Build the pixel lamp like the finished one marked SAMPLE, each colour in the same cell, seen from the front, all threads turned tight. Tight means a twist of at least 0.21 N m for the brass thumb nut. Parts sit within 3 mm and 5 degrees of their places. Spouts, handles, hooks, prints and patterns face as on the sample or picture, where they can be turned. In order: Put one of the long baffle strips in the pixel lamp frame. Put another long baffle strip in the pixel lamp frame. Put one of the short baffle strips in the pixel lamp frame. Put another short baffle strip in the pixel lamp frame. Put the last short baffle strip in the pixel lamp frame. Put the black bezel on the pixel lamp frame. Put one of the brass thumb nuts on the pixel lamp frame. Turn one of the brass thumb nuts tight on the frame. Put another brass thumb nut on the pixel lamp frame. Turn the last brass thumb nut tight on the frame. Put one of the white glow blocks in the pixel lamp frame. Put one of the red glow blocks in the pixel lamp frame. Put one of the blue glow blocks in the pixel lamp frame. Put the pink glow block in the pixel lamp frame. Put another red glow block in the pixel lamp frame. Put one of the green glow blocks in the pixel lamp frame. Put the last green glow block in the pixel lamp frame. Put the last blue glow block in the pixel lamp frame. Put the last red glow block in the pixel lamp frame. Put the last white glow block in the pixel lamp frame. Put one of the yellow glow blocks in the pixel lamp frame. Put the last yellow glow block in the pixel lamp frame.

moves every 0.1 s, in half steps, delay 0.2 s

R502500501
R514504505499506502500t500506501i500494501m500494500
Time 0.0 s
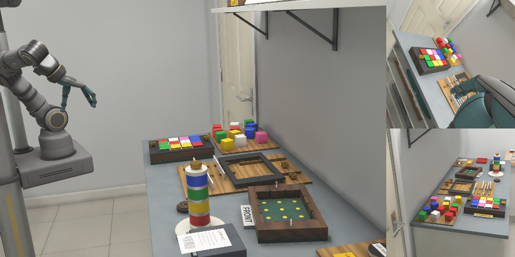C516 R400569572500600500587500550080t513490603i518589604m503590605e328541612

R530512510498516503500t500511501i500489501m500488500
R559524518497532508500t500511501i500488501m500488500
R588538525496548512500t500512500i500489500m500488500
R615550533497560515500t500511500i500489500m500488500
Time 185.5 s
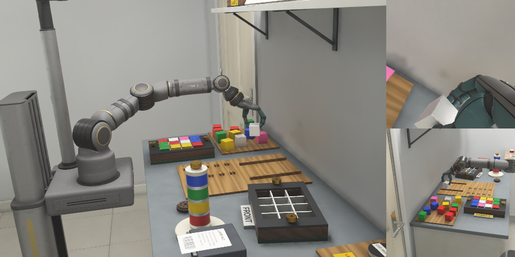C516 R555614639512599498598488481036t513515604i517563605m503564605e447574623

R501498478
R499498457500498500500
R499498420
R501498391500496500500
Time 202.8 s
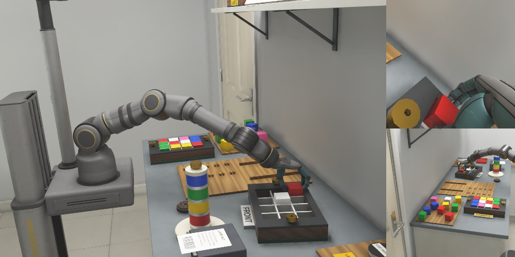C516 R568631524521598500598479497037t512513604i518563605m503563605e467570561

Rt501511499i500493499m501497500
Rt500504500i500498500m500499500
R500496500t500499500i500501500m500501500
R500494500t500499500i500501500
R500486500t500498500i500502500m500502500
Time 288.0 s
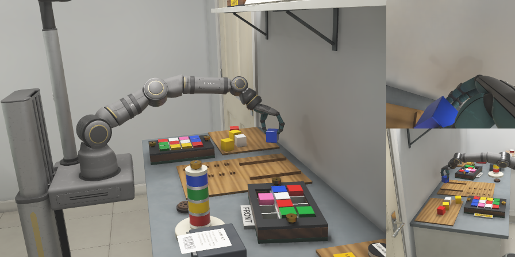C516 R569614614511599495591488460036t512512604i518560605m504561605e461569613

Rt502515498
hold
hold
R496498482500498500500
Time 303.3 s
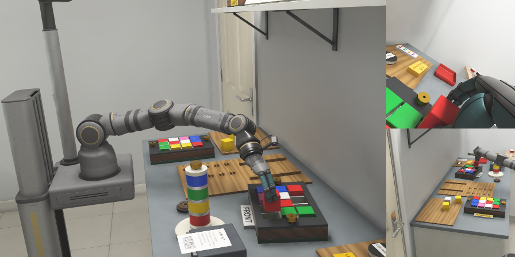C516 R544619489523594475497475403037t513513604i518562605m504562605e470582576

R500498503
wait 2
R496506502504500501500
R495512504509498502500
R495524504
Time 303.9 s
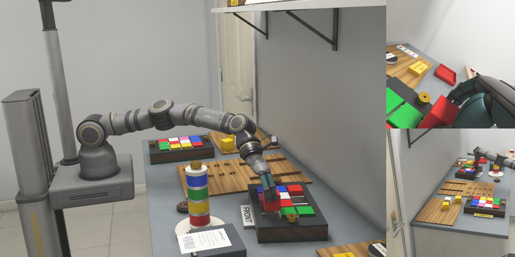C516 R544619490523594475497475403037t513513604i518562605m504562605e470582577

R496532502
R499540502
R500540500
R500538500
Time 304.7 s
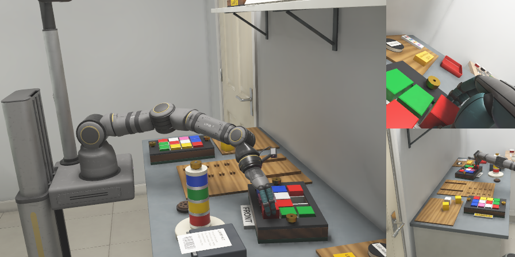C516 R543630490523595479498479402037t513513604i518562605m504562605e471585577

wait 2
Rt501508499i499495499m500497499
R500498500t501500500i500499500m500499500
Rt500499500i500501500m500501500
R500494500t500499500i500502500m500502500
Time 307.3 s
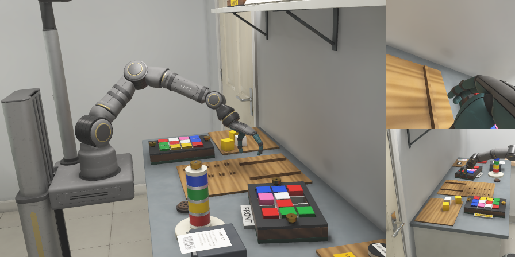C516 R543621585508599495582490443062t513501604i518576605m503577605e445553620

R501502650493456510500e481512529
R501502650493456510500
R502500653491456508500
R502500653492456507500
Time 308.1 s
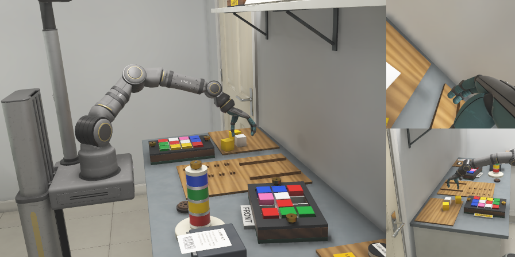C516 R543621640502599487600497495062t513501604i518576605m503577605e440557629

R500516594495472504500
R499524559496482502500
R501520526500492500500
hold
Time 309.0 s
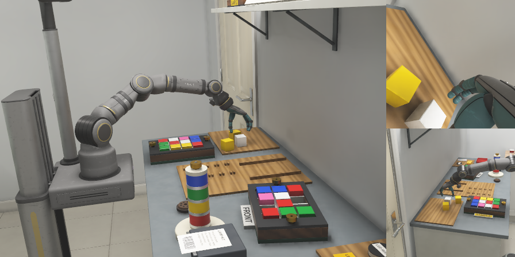C516 R543625663503598483598500519062t513501604i518576605m503577605e445567632

R502522497
R502534497i500495500m500495500
R502536497t499505500i500495500m500495500
R501528498t499505500i500495500m500495500
Ri500495500m500495500
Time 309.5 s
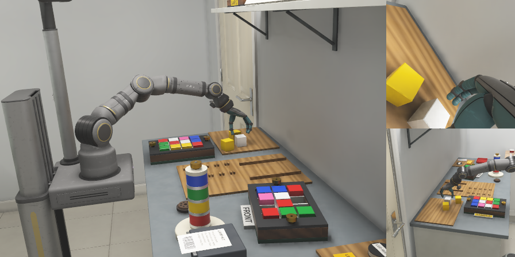C516 R543629663503598483598500519053t513506604i518572605m504572605e445568633

Rt500504500i500495500m500495500
Rt500504500i500495500m500495500
Rt500504500i500495500m500495500
Rt500504500i500495500m500495500
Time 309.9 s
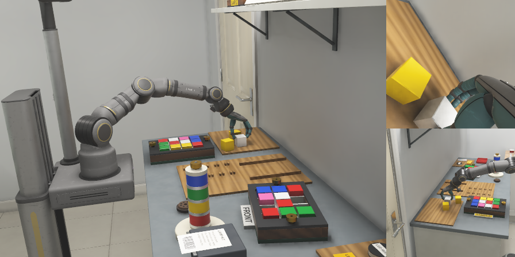C516 R543632663503598483598500519042t512511604i518566605m504566605e445570633

Rt500501500i500499500m500499500
Rt501507499i500497499m500499499
Rt501512499i499494499m500498499
Rt501515498i499492499m500496499
hold
Rt501514498i500489498m500493499
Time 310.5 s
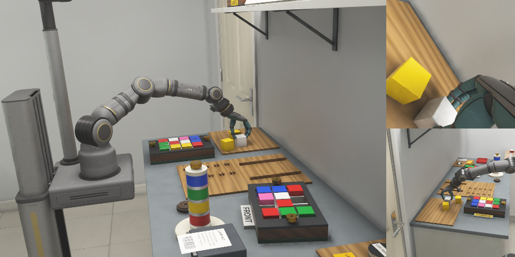C516 R543632663503598483598500519037t513513604i518563605m504563605e445570633

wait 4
R501500496
hold
hold
hold
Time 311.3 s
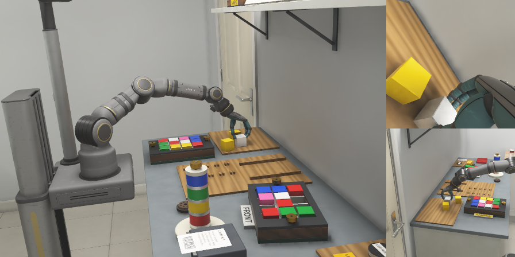C516 R543632663503598483598500519036t513514605i518562605m503562606e445570633

R500486497
R500470497t500515497m500495498
R501440496
R501420488
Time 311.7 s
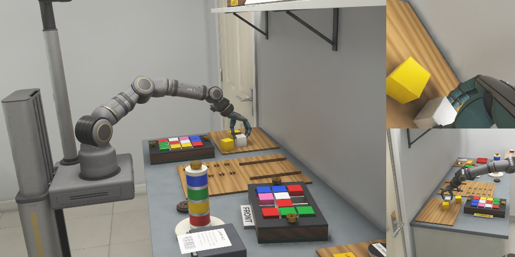C516 R543631663503598483598500519036t513514605i518562605m503562606e445570633

R500410456500502500500
R500418416500504500500e480438473
R500446378500506500500e476432465
R501474357500506500500e481436459
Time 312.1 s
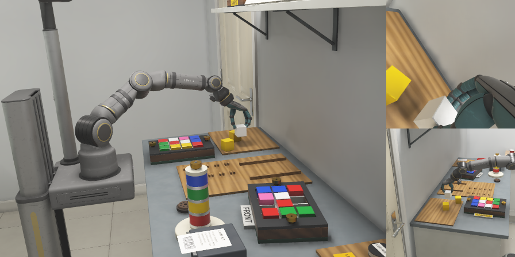C516 R543618659503598483598500518036t512514605i518562605m503562605e444564631

R502494350500506500500e490442450
R502498345500506500500e496450445
R501498344499506502500e501458441
R501498344499506502500
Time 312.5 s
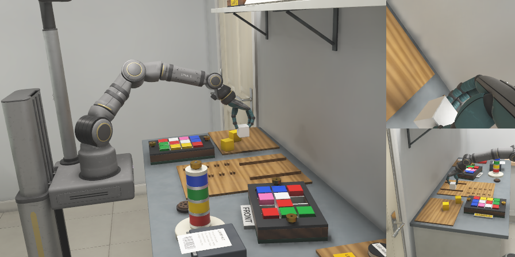C516 R543613634503599483599500515036t512514605i518562605m503562605e441552624

R501500347500506500500
R501500347500506500500
R501498347500506500500
R501498347499506502500
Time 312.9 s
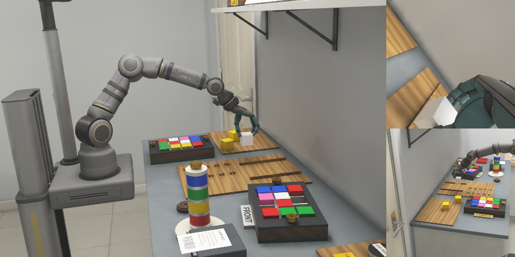C516 R543614607502599483599500511036t512514605i518562605m503562605e441545612

R501498347499506502500
R501500347500506500500
R501498347500506500500
R501498347500506500500
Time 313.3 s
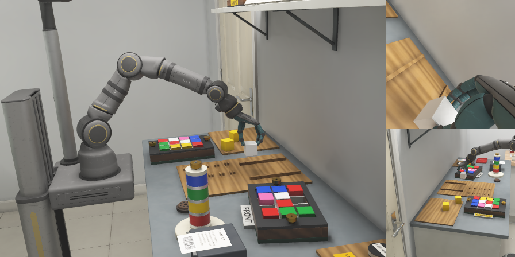C516 R543614580501598483600501508036t512514605i518562605m503562605e444542600

R503498348500506500500e530518440
R503500348500506500500
R503500348498506499500
R501500347498506499500
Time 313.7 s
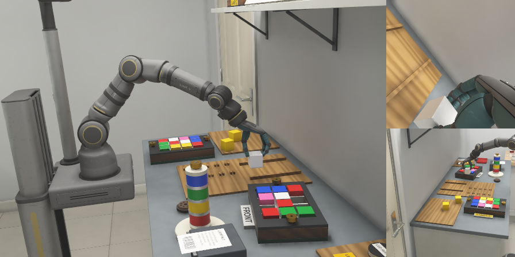C516 R544613552500599483600500504036t512514605i518562605m503562605e448544588

R501498347498506499500
R502498350501506498500
R501502357500506500500
R501508371500506500500
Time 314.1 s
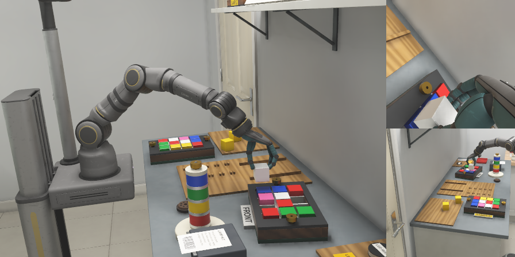C516 R544613525500598482600500500036t512514605i518562605m503562605e454550576

R500518406
R500526443
R501520476
hold
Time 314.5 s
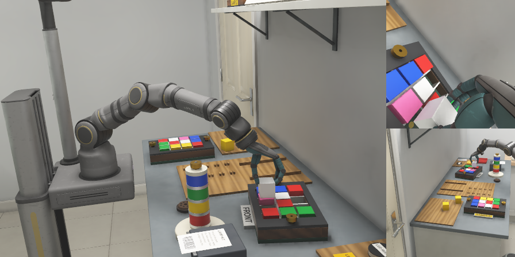C516 R544616504499599483600501497036t512514605i518562605m503562605e458563561

hold
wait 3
R500500503
R502500504
hold
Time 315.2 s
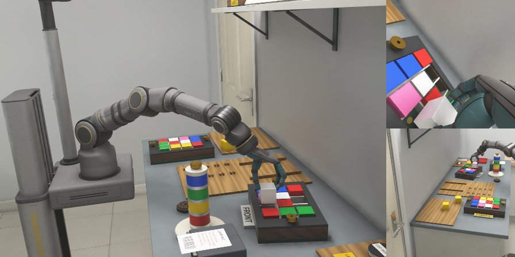C516 R544618502499598483600500497036t512514605i518562605m503562605e458566558

hold
hold
R499506502501502498500
R499516502
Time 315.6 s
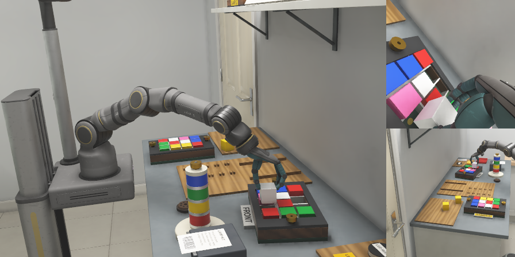C516 R544618502499598483600500497036t512514605i518562605m503562605e458566559

R500530503
R502542501
R500544500
R500540500
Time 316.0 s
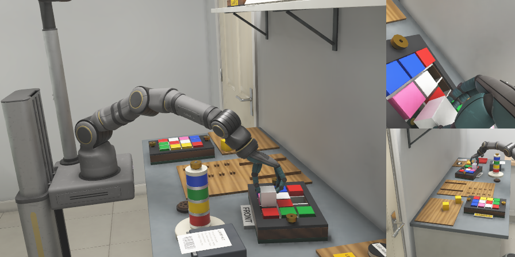C516 R544621503500599483600500496036t512514605i518562605m503562605e459565559

R500526500501500498500
hold
hold
hold
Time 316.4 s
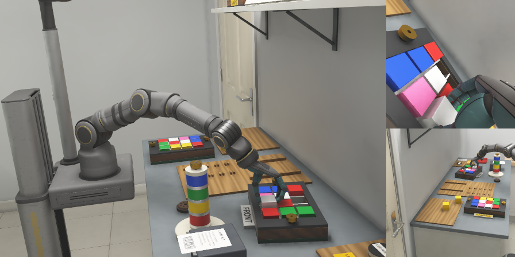C516 R544628503500599484600499496036t512514605i518562605m503562605e459567558

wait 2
Rt501508499i500495499m500498500
Rt500499500i500499500m500499500
R500496500i500501500m500501500
R499492502t500499500i500502500m500502500
R499478502t500499500i500503500m500503500
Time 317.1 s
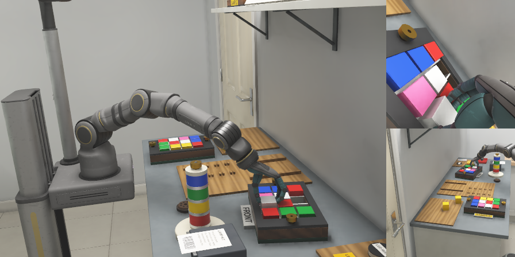C516 R544628502500599484600499496037t512513605i518562605m503563606e459567558

R499466512t500498500i500503500m500503500
R500458544502496501500t500493500i500509500m500508500
R497458585502494501500t500490500i500512500m500511500e490440557
R497470622504490501500t500492500e483428574
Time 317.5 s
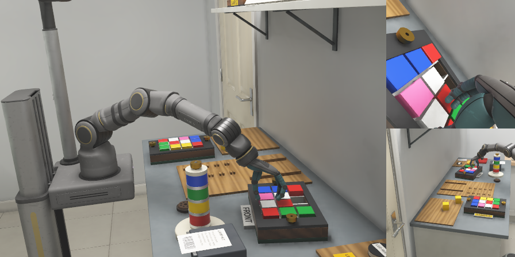C516 R544625503500599484600499496042t512511605i518565606m503566606e459566559

R494486642504488501500
R494498652504486501500i500501500
R495502655504486501500
R495500655504488501500
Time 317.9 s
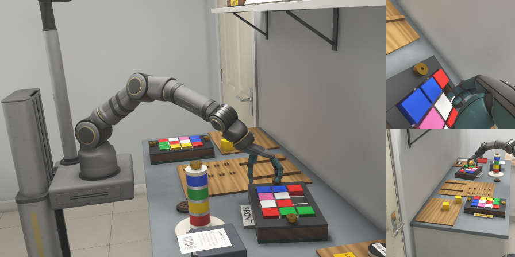C516 R544620521501599485600499501061t512502605i518577606m503576606e456554570

R495500655504488501500
R495500655504488501500t501501500
R496502654506486502500
R494502652505486504500
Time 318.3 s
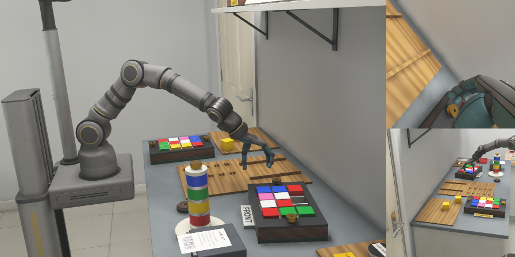C516 R543620546502599488600499508062t512501605i518577606m503576606e450546581

R494502652503486502500
R496502654504488501500
R496502654504488501500e486500559
R496502654506488502500
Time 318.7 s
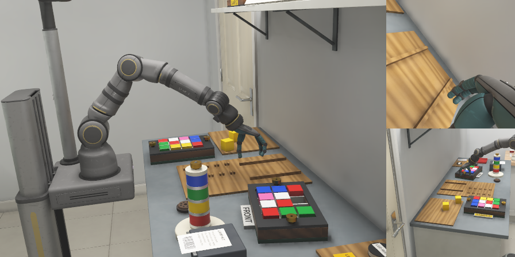C516 R542620577502600490598500518062t513502605i518576606m503576606e446542591

R495502655504486501500
R496500654504486501500
R496500654504486501500
R494502652503488502500
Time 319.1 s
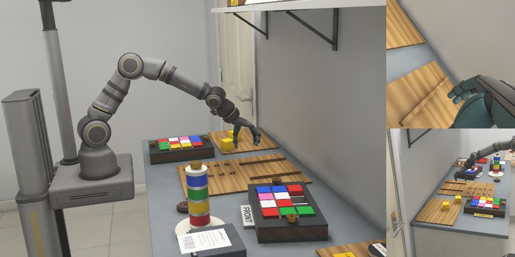C516 R541621604502600493597500525062t513502605i518576606m503576606e444542601

R494502652504488501500
R494502652504488501500
R496502654506486502500
R496500654506486502500
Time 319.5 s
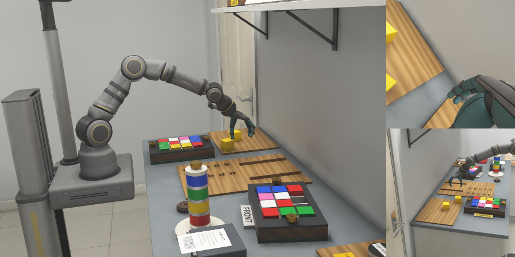C516 R540621632502600495595500532062t513502605i518576606m503576606e443546611

R496500651504486501500e510558560
R496502644504488501500
R495506631504490501500
R497516595504492501500
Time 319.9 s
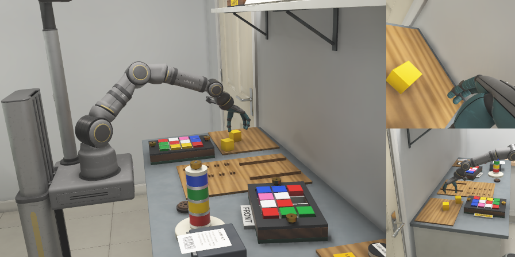C516 R539621660501600498592500540062t513502605i518576606m503576606e445554621

R498522560
R501518526
hold
hold
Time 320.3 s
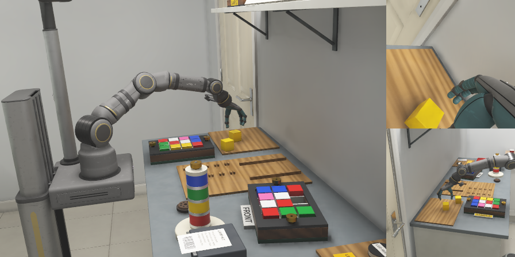C516 R538624679500600500589500545062t513502605i518576606m503576606e448565628

hold
hold
hold
R501500496
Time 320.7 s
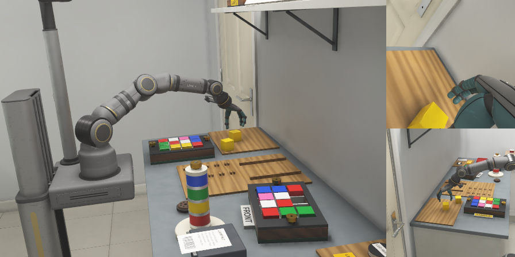C516 R539625681500600500589500545062t513502605i518576606m503576606e448567629

hold
R501498496
hold
hold
hold
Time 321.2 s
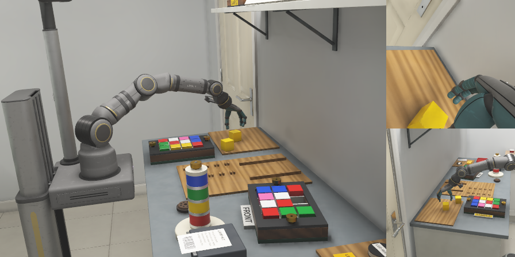C516 R539625680500600500589500545062t513502605i518576606m503576606e448567629

R500514497t500502500i500499500m500497500
R501530498t500504500i500496500m500495500
R501540498t500504500
R501536498t500504500i500496500m500495500
R500522497t500504500i500496500m500495500
